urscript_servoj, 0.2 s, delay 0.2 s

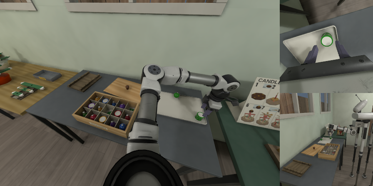R joints -2 104 97 94 77 83 14, 628 -375 86, 0 1 -100, -97 24 0, 56. Torso joints 627. Base. Camera 252 6 582, 71 5 -70, 8 -100 0
servoj([-0.0428, 1.8131, 1.6929, 1.6389, 1.3372, 1.4460, 0.2498])
rq_move(125)
set_torso([0.627])
set_base([0.000, 0.000, 0.0000])

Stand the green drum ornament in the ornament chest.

servoj([-0.0460, 1.7798, 1.7289, 1.6563, 1.3749, 1.4086, 0.2386])
rq_move(132)
set_base([0.000, 0.000, 0.0002])
